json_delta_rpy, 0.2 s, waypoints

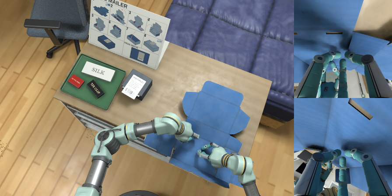R 543 -97 763, 12 60 -79, -99 1 -14, 11, tips 0 -14 146, 11 7 146, -12 6 147. L 587 -21 774, 18 -49 -85, 83 55 -14, 11, tips 0 13 146, 12 -7 146, -12 -7 147. Base. Camera 260 63 2052, 30 15 -94, 43 -90 0

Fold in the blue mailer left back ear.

{"right": {"position": {"x": -1.1, "y": -2.3, "z": -11.2}, "rotation": {"roll": -0.4, "pitch": 0.6, "yaw": 0.0}, "grip": 0.26, "thumb": {"thumb_x": 0.0, "thumb_y": -0.2, "thumb_z": 0.0}, "index": {"index_x": 36.0, "index_y": 12.1, "index_z": 7.1}, "middle": {"middle_x": -0.2, "middle_y": 0.2, "middle_z": 0.1}}, "left": {"position": {"x": -10.1, "y": 6.7, "z": 38.1}, "rotation": {"roll": 0.0, "pitch": -0.2, "yaw": -0.1}, "thumb": {"thumb_x": 0.0, "thumb_y": 1.4, "thumb_z": 0.3}, "index": {"index_x": 0.2, "index_y": 0.5, "index_z": 0.0}, "middle": {"middle_x": -0.1, "middle_y": -0.3, "middle_z": 0.1}}}
